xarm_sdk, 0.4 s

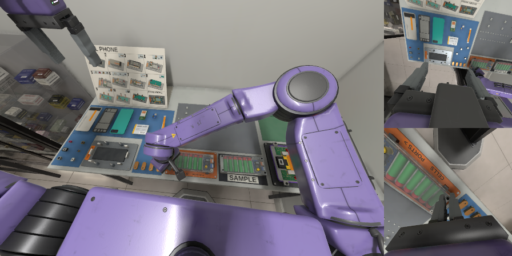R 258 118 847, 0 0 -100, -85 53 0, 12. L 406 346 1198, 0 0 -100, 0 -100 0, 94. Base. Head 7 58. Camera 119 9 1382, 53 7 -85, 12 -99 0
right.set_servo_cartesian([258.5, 118.4, 846.6, 180.0, 0.1, -122.3])
right.set_gripper_position(106)
left.set_servo_cartesian([406.2, 346.4, 1198.4, 180.0, 0.0, 0.0])
left.set_gripper_position(850)
base.move(0.0, 0.0, 0.0)
head.move(7.1, 57.9)

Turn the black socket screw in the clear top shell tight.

right.set_servo_cartesian([258.5, 118.8, 846.4, 180.0, 0.1, -105.3])
